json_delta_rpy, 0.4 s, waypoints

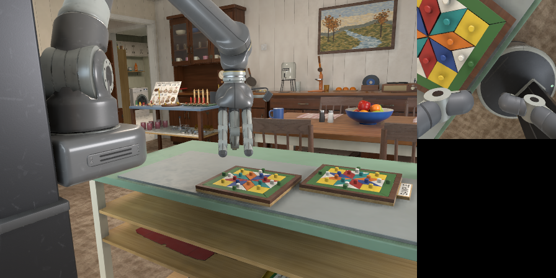R 426 -120 163, -4 -1 -100, -80 -60 4, 27, tips 0 -26 158, 30 125 157, 0 24 160, -30 123 159. Base. Camera -268 -619 357, 75 64 -19, 64 -77 -4

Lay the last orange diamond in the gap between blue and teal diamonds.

{"done": true}
